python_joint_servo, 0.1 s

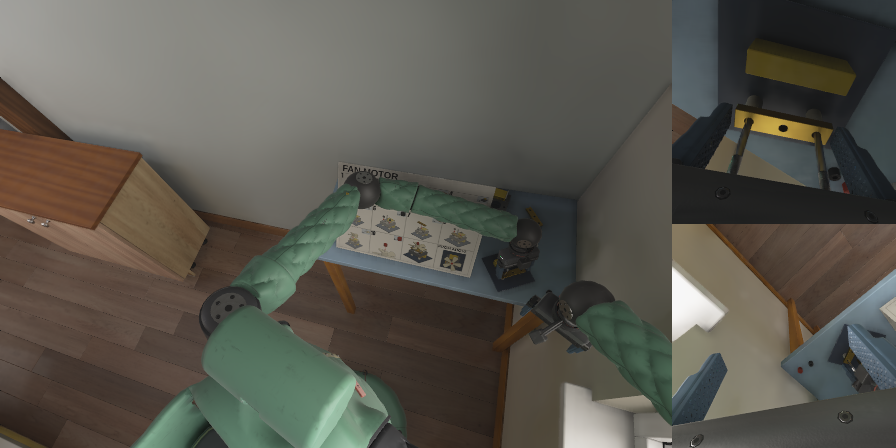R joints -23 134 19 134 114 -56 60, 547 -313 350, 0 0 -100, 11 99 0, 110. L joints 75 10 -94 78 86 -74 -58, 780 -186 44, -12 -17 -98, 82 -58 0, 90. Torso joints 905. Base. Camera 164 -168 1296, 27 41 -87, 65 -75 -15
right.servo_j([-0.399, 2.332, 0.327, 2.345, 1.990, -0.984, 1.042])
right.gripper.move(0.110)
left.servo_j([1.300, 0.177, -1.632, 1.365, 1.500, -1.294, -1.006])
left.gripper.move(0.090)
torso.move(0.905)
base.move(0.000, 0.000, 0.000)

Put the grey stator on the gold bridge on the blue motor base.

left.servo_j([1.303, 0.178, -1.630, 1.369, 1.502, -1.298, -1.004])
left.gripper.move(0.098)
